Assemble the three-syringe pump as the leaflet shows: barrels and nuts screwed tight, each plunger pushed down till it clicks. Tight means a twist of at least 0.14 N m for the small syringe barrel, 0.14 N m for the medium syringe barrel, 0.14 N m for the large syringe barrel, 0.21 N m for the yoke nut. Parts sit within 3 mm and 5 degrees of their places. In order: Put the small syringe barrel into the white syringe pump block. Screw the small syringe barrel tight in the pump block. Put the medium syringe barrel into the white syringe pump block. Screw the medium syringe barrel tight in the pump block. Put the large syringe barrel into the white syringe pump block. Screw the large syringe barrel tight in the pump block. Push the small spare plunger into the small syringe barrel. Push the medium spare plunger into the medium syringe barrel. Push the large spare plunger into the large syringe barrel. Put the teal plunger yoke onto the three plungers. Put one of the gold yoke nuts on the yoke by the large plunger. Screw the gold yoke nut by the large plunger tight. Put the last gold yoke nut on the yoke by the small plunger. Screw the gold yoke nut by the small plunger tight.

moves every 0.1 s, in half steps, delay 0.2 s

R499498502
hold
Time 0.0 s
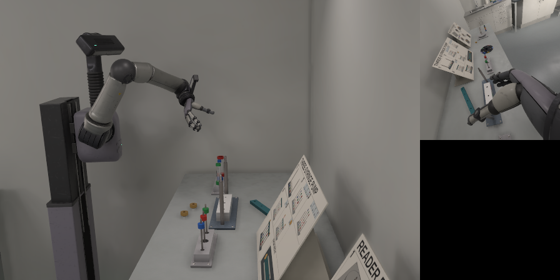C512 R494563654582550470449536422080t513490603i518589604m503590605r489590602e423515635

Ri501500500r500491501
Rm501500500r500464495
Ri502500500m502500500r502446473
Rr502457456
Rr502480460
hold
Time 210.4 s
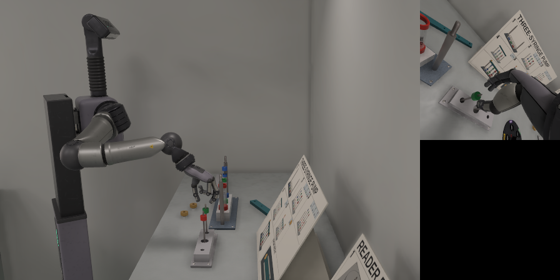C512 R492611565500600500597501475030t512518604i520561605m506561605r492534555e395573568

hold
R503516503e502512501
R503534503
R503544503
R503544503
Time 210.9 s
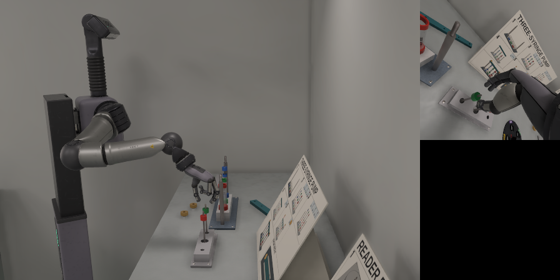C512 R493612565500600500597501475030t512518604i520561605m506561605r492534555e396573568

R500530503
hold
hold
Rt500504500i500495500m500496500
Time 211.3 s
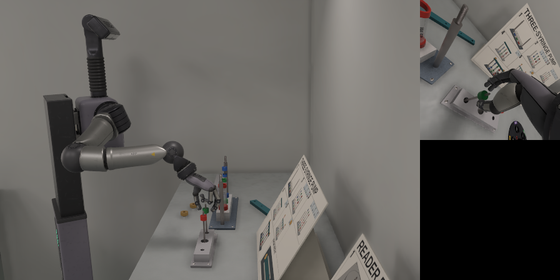C512 R493619565499600500597501475030t512518604i520561605m506561605r492534555e396575568

Rt500505500m500495500
Ri500494500m500495500
Rt500504500i500494500m500495500
Rt500504500i500494500m500495500
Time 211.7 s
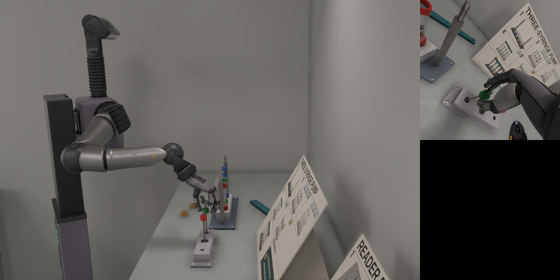C512 R493619565500600500597500475024t512521604i520557606m506558605r492534555e396575568

Rt500504500i500494500m500495500
Rt500499500i500494500m500495500
Rt501503499i499498499m500499499
Rt501509497i499497498m499498498r500500498
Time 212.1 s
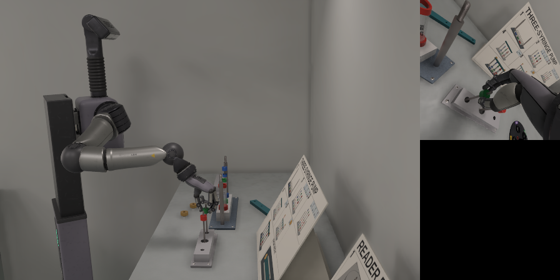C512 R493619565500600500597500475015t512524605i520551606m506553605r492534555e396575568

Rt502515496i499497498m499497498
Rt501513496r500500497
Rt501511497i499494498
Rm500495498r500500498
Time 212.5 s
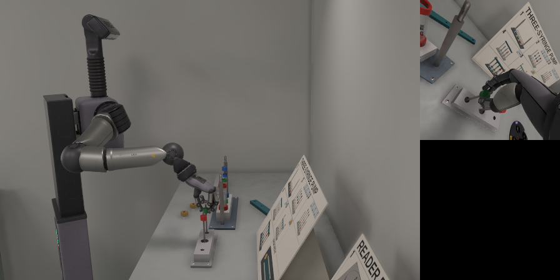C512 R493619565499600500597501475013t513525604i520550605m505552605r492534554e396575568

Rr500500498
hold
Rt500510497r500500498
hold
R500486503r500500498
R500464503
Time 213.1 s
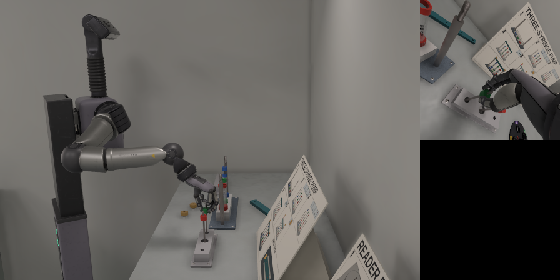C512 R493619565500600500597501475013t513526604i520551605m505552605r492534550e396575568

R501440511
R501422530500496500500r500501499
R498416557500494500500
R498418585500490500500
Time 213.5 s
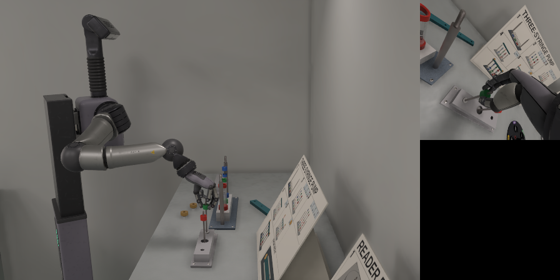C512 R493615565500600500597500475013t512526604i520550605m505552605r492534549e396574568

R495426607500488500500e521494494
R494432617500486500500r499501499
R496434621500486500500
R496434621500486500500
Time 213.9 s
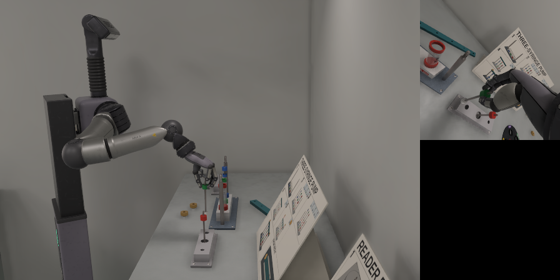C512 R493602577500600500598500480013t512526604i520550605m505552605r492535548e398572567

R496436621500486500500
R499436621500486500500
R514444618500486500500
R539456613500486500500
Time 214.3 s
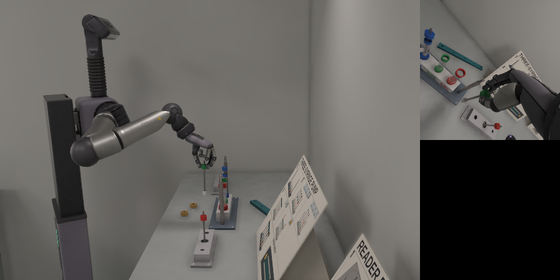C512 R492591596500600500599500487013t512526604i520550605m505552605r491536547e406570565

R564474603500486500500
R583490590500488500500
R579506571500490500500
R557518547500492500500
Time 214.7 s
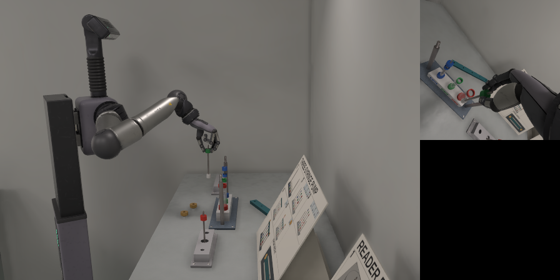C512 R497583615500600500600500495013t512526604i520550605m505552605r491536547e423564565

R533522526
hold
hold
hold
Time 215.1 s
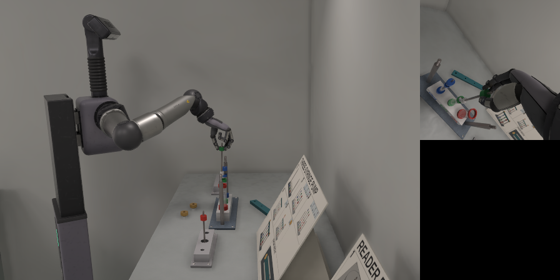C512 R508585624499600500600501500013t512526604i520550605m505552605r491536547e436559569

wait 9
R499500502
hold
Rt500509498r500501500
hold
R499498502
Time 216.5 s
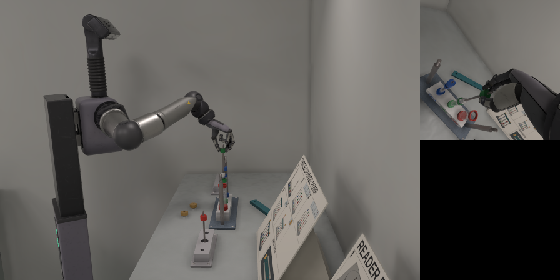C512 R509586624500600500600500501013t512526604i520550605m505552605r491536547e436559569

hold
R499500502
R500506503
R500510503
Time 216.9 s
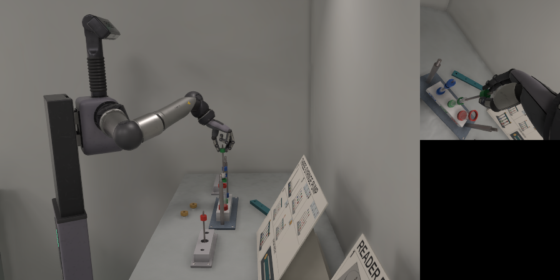C512 R509586624500600500600500501013t512525604i520550605m505552605r491537547e436559569

R500512503
R500514503
R500514503
R500512503
